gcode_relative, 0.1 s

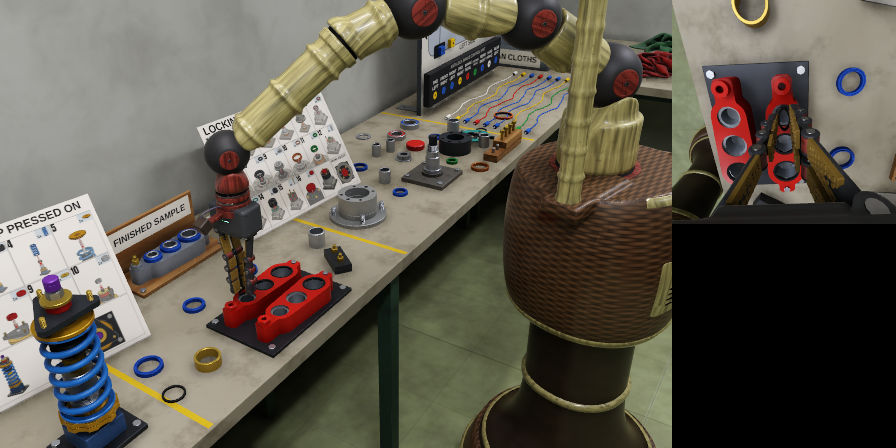R 357 695 79, -1 0 -100, 97 25 0, 16. Base. Camera -621 1229 799, 69 -54 -48, -64 -77 -5

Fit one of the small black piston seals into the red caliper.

G91 G1 X0.0 Y0.0 Z-3.4 A0.0 B-0.2 C0.0 S11.9
